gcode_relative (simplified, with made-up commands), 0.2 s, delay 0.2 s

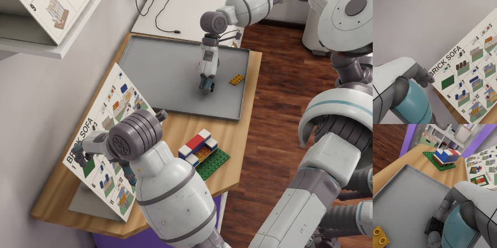R 623 -59 14, -1 0 -100, -20 98 0, 14, tips 24 33 133, 26 80 135, 9 54 92. L 579 605 303, 0 0 -100, -100 0 0, 119, tips 21 14 152, 30 -130 154, 6 -130 154. Base. Camera 107 1064 1183, 32 -58 -75, -87 -49 1

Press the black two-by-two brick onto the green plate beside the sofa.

T1 G91 G1 X0.0 Y-0.1 Z7.0 A0.0 B0.0 C0.0 S0.0
T1 M100 (index) 0.0 -1.1 -0.1
T1 M100 (middle) 0.0 -0.1 -2.8
